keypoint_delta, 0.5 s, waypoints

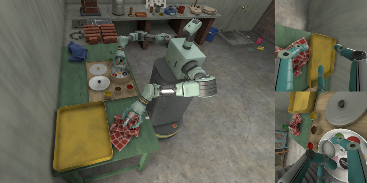R -90 883 1035, -7 70 -71, 7 71 70, 56, tips 0 29 102, 35 19 147, -34 19 147. L 15 781 422, -52 69 -51, -31 -70 -64, 80, tips 0 48 147, 42 -24 147, -42 -24 147. Base. Camera 1038, 7 76 65, 100 -9 0

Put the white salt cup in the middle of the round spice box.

R513509522508512511503491490t500500499i492499499m507498498 L500500500498497497501504503t500500500i500500500m500500500 B500500500
